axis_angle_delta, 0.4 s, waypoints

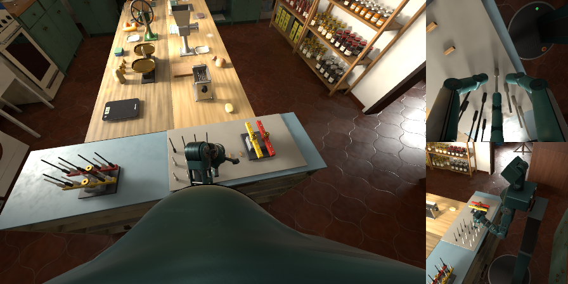R 386 -38 98, 0 0 -100, -58 81 0, 38, tips 0 -28 153, 24 14 152, -24 14 152. Base. Camera 98 -7 774, 53 -5 -85, -10 -100 0

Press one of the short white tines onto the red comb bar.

position: 0.2 0.1 -0.2; rotation: -0.98 -0.18 -0.08 0.1; gripper: 3.9; thumb: 0.0 0.0 0.0; index: 0.0 0.0 0.0; middle: 0.0 0.0 0.0
base: 0.0 0.0 0.0
